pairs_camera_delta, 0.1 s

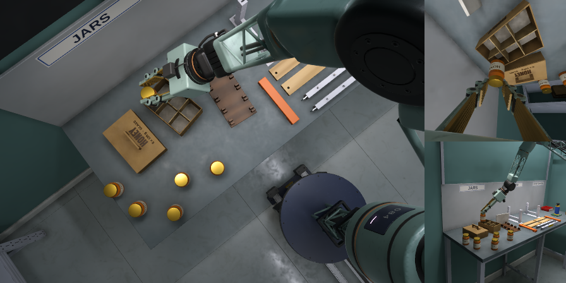R -201 -156 944, -69 14 71, 9 99 -11, 44. Camera 1104, 0 -10 -99

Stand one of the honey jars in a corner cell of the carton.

position x=+0 y=+1 z=-1 rotation rx=+0.0 ry=+0.2 rz=+0.0 grip=-10
